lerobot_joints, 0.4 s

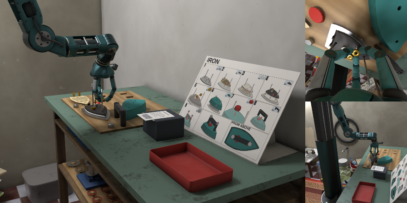R joints -20 12 78 40 -87 94, 408 194 78, 0 0 -100, 25 -97 0, 16, tips 0 -16 152, 15 8 152, -14 8 151. Torso joints 832. Base. Camera 238 -1181 440, 26 93 -26, 96 -27 1
{"j1.pos": -19.8, "j2.pos": 12.0, "j3.pos": 78.1, "j4.pos": 40.1, "j5.pos": -86.6, "j6.pos": 93.7, "grip.pos": 11, "thumb_x.pos": 0.0, "thumb_y.pos": -16.2, "thumb_z.pos": 151.8, "index_x.pos": 14.6, "index_y.pos": 8.4, "index_z.pos": 152.4, "middle_x.pos": -14.1, "middle_y.pos": 8.2, "middle_z.pos": 151.3, "t1.pos": 832.4, "forward.pos": 0.0, "left.pos": 0.0, "turn_left.pos": 0.0}

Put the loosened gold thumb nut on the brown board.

{"j1.pos": -15.7, "j2.pos": 7.7, "j3.pos": 101.3, "j4.pos": 40.3, "j5.pos": -99.0, "j6.pos": 109.4, "grip.pos": 1, "thumb_x.pos": 0.0, "thumb_y.pos": -0.2, "thumb_z.pos": 143.8, "index_x.pos": -6.4, "index_y.pos": -5.6, "index_z.pos": 139.4, "middle_x.pos": 3.9, "middle_y.pos": -1.9, "middle_z.pos": 140.3, "t1.pos": 832.4, "forward.pos": 0.0, "left.pos": 0.0, "turn_left.pos": 0.0}
